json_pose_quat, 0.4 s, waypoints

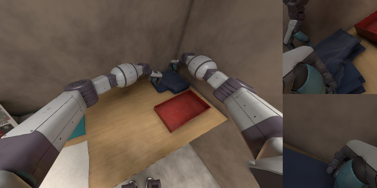R 956 -425 64, 4 2 -100, 99 15 4, 36, tips 22 30 153, 30 87 154, 5 86 154. L 798 -234 53, 4 -12 -99, -36 93 -13, 0, tips 21 -45 153, 30 -61 154, 6 -63 154. Base. Camera 156 -9 696, 64 -7 -77, -12 -99 0
{"right": {"position": [0.956, -0.425, 0.064], "rotation": [0.009, 0.650, 0.760, 0.019], "gripper": 0.036, "thumb": [0.022, 0.030, 0.153], "index": [0.030, 0.087, 0.154], "middle": [0.005, 0.086, 0.154]}, "left": {"position": [0.798, -0.234, 0.053], "rotation": [0.008, -0.183, 0.981, -0.064], "gripper": 0.000, "thumb": [0.021, -0.045, 0.153], "index": [0.030, -0.061, 0.154], "middle": [0.006, -0.063, 0.154]}, "base": [0.000, 0.000, 0.000]}

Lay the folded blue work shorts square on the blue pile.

{"right": {"position": [0.957, -0.425, 0.063], "middle": [0.005, 0.087, 0.155]}, "left": {"position": [0.798, -0.233, 0.050], "rotation": [0.007, -0.183, 0.981, -0.062], "thumb": [0.022, -0.058, 0.149], "index": [0.030, -0.053, 0.151], "middle": [0.006, -0.060, 0.153]}}
